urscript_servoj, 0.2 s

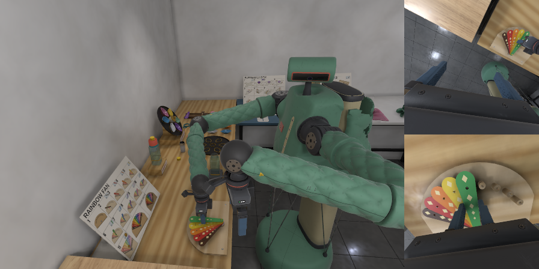R joints 82 -1 -94 88 -98 86 -78, 650 311 48, 0 0 -100, -21 -98 0, 30. L joints 9 100 10 112 106 -103 24, 556 616 382, 0 0 -100, 0 -100 0, 110. Torso joints 602. Base. Camera 668 1115 934, -5 -88 -47, -99 9 -7
servoj([1.4392, -0.0208, -1.6319, 1.5437, -1.7111, 1.4999, -1.3543]) # right
rq_move(186) # right
servoj([0.1582, 1.7375, 0.1694, 1.9623, 1.8473, -1.8022, 0.4243]) # left
rq_move(0) # left
set_torso([0.602])
set_base([0.000, 0.000, 0.0000])

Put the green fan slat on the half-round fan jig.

servoj([1.4366, -0.0202, -1.6348, 1.5438, -1.7147, 1.4969, -1.3543]) # right
rq_move(193) # right
set_base([0.000, 0.000, 0.0001])
